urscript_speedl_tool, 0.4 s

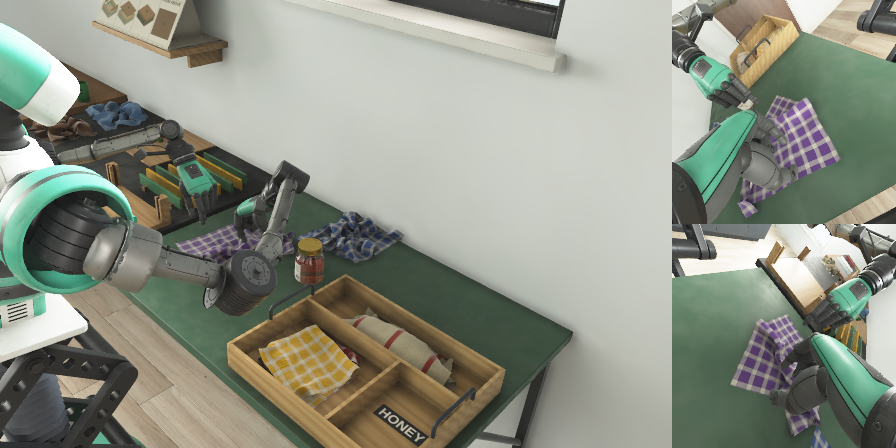R -163 805 1230, 3 100 4, -89 1 46, 21, tips 15 22 124, 15 72 126, 7 43 74, -10 40 66, -21 39 59. L -318 809 1343, 3 100 3, -66 0 75, 20, tips 15 -22 124, 15 -72 126, 6 -43 74, -10 -40 66, -22 -39 59. Base. Camera 888, 2 52 85, 100 -5 0

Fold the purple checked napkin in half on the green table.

speedl(in_tool([0.080, 0.015, 0.095, -0.01, 0.07, -0.29]), a=5) # right
rq_move(200) # right
set_thumb([0.000, 0.000, 0.000]) # right
set_index([0.000, 0.000, 0.000]) # right
set_middle([0.000, 0.000, 0.000]) # right
set_ring([0.000, 0.000, 0.000]) # right
set_little([0.000, 0.000, 0.000]) # right
speedl(in_tool([0.085, -0.011, 0.085, 0.00, 0.07, 0.16]), a=5) # left
rq_move(201) # left
set_thumb([0.000, 0.000, 0.000]) # left
set_index([0.000, 0.000, 0.000]) # left
set_middle([0.000, 0.000, 0.000]) # left
set_ring([0.000, 0.000, 0.000]) # left
set_little([0.000, 0.000, 0.000]) # left
set_base([0.000, 0.000, 0.000])
